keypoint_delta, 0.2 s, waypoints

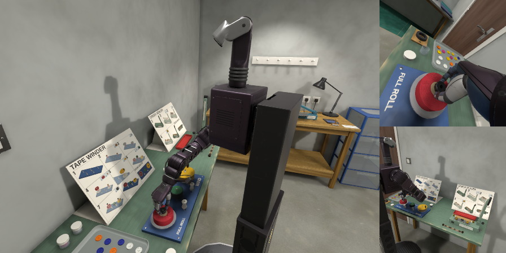R -105 610 568, 0 100 -3, -67 -2 -74, 12, tips 11 22 105, 14 55 105, 6 37 59, -8 34 52, -18 34 47. Base. Camera 686, 0 38 93, 100 -1 0

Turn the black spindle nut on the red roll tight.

R500500500498499497504499503t502499499i498501500m500500500r500500500l500500500 B500500500
